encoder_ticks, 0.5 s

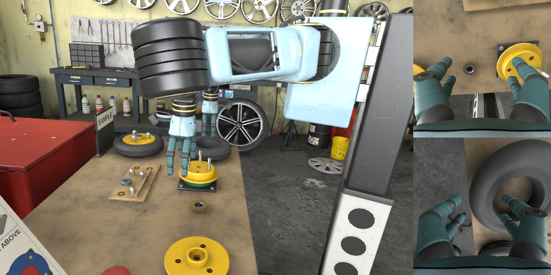R joints 92 44 -113 101 -93 68 123, 464 -183 75, 0 0 -100, -42 91 0, 64, tips 19 -40 131, 19 40 131, -19 40 131, -19 -40 131. L joints 86 69 -102 135 -103 79 -3, 342 218 119, 1 -1 -100, 34 -94 1, 97, tips 19 56 132, 19 -57 131, -19 -57 131, -19 56 131. Torso joints 728. Base. Camera -8 778 426, 42 -84 -34, -89 -46 5
3094,2543,757,3195,991,2819,3445,64,19,-40,131,19,40,131,-19,40,131,-19,-40,131,3028,2833,883,3578,877,2946,2008,97,19,56,132,19,-57,131,-19,-57,131,-19,56,131,728,0,0,2048

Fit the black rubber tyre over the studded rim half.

3095,2543,758,3195,992,2821,3444,64,19,-40,131,19,40,131,-19,40,131,-19,-40,131,2999,3281,886,3642,874,2915,1555,96,19,56,132,19,-56,132,-19,-57,131,-19,57,132,727,0,0,2048
